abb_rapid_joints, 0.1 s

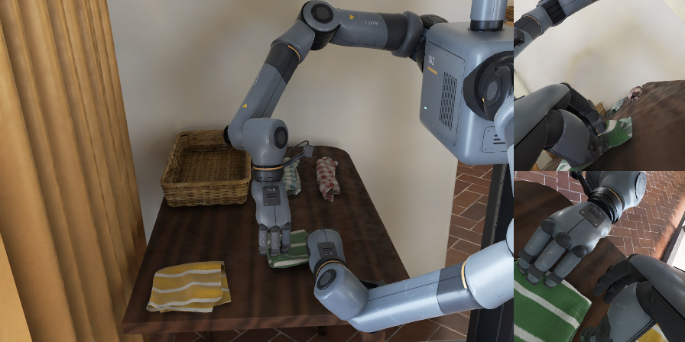R joints 106 17 -119 70 -44 44 136, 492 112 81, 6 -40 -91, -6 91 -41, 45, tips 17 16 124, 26 78 125, 6 77 124, -15 78 121. L joints 14 67 -61 98 -13 52 48, 387 110 28, 3 -71 -70, -4 70 -71, 0, tips 16 -43 122, 25 -60 124, 6 -59 126, -13 -54 121. Torso joints 612. Base. Camera 538 1063 648, -1 -92 -40, -100 3 -4
T_ROB_R: MoveAbsJ [105.6,17.1,-118.8,69.9,-44.4,44.1,135.5], vmax, fine, tool0;
T_ROB_R: g_MoveTo 45.2;
T_ROB_R: Set_thumb [16.8,15.8,123.8];
T_ROB_R: Set_index [26.3,77.7,124.8];
T_ROB_R: Set_middle [5.6,77.4,124.5];
T_ROB_R: Set_ring [-15.4,77.9,121.3];
T_ROB_L: MoveAbsJ [13.9,66.7,-60.8,98.4,-13.3,51.6,47.8], vmax, fine, tool0;
T_ROB_L: g_MoveTo 0.0;
T_ROB_L: Set_thumb [16.5,-42.9,121.8];
T_ROB_L: Set_index [24.7,-59.7,123.7];
T_ROB_L: Set_middle [5.6,-59.2,125.7];
T_ROB_L: Set_ring [-13.2,-53.9,121.4];
Set_torso [612.4];
Set_base [0.0,0.0,0.0];

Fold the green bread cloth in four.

T_ROB_R: MoveAbsJ [102.9,22.5,-115.8,73.7,-44.0,44.1,128.0], vmax, fine, tool0;
T_ROB_R: g_MoveTo 45.1;
T_ROB_R: Set_thumb [16.9,15.7,123.7];
T_ROB_R: Set_index [26.7,78.5,124.2];
T_ROB_R: Set_middle [5.6,77.7,125.3];
T_ROB_R: Set_ring [-15.0,78.1,121.3];
T_ROB_L: MoveAbsJ [13.9,66.7,-60.8,98.5,-13.4,51.5,47.8], vmax, fine, tool0;
T_ROB_L: Set_thumb [21.1,-67.6,109.5];
T_ROB_L: Set_index [23.7,-45.4,117.9];
T_ROB_L: Set_middle [5.6,-47.9,120.7];
T_ROB_L: Set_ring [-13.2,-53.6,121.3];
